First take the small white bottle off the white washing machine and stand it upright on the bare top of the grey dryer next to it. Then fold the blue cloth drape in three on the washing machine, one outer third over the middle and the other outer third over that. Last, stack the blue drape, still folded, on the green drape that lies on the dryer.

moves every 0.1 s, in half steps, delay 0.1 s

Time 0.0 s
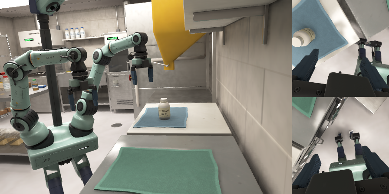C513 R428558476500600500419500442094e355509488 L493544535500600500419500442094e432506573

hold
L505512507498486492500
L512528516495466476500
L516542528491448463500
L518548533490442457500
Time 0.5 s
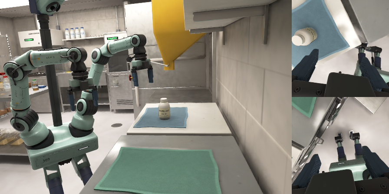C513 R428558476500600500419500442094e355509488 L495549538515599498434509426094e426504577

L520548534488440456500
L520548534490440457500
L520546534490438457500
L519546536490438457500
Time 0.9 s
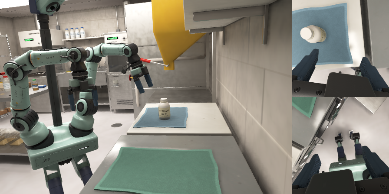C513 R428558476500600500418500442094e355509488 L499558544540592503469517406094e414502583

L518546538488440456500
L518546538488440456500
L515546538488440456500
L515546538488438456500
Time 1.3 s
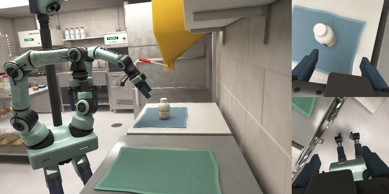C513 R428558476500600500418500442094e355509488 L502566551560578516510513401094e405500580

L515544538489438459500
L512544539489440459500
L510534531491454467500
L505520516493474480500
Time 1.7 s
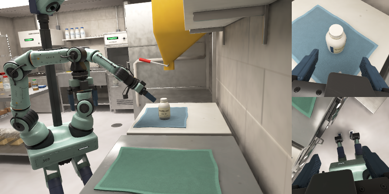C513 R428558476500600500418500442094e355509488 L503573557567566533541503409094e405500569

hold
L500500500
hold
hold
L514512508
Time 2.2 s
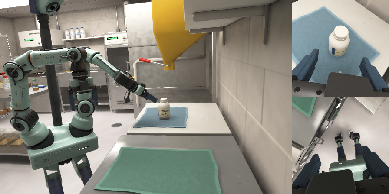C513 R428558476500600500418500442094e355509488 L504574557568564534545500411094e405500568

L533532519
L552552530502498501500
L563560536
L567564536
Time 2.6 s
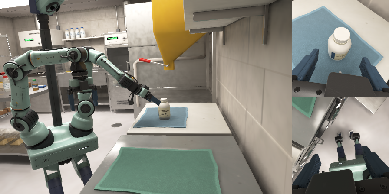C513 R428558476500600500418500442094e355509488 L513582563568565535546501411094e415501567

L568564539
L563560536
L554552531
L538536522
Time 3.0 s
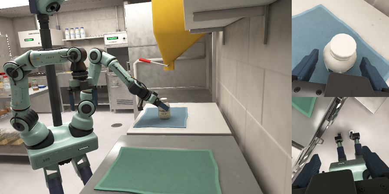C513 R428558476500600500418500442094e355509488 L524593569568565535546501411094e430505569

hold
hold
L500500500500500500495
hold
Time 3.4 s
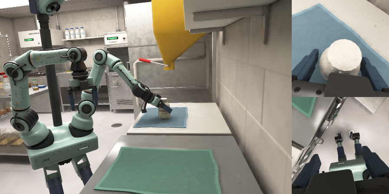C513 R428558476500600500418500442094e355509488 L525594570568564535546500411089e434506570

hold
L500500500500500500495
hold
L500500500500500500495
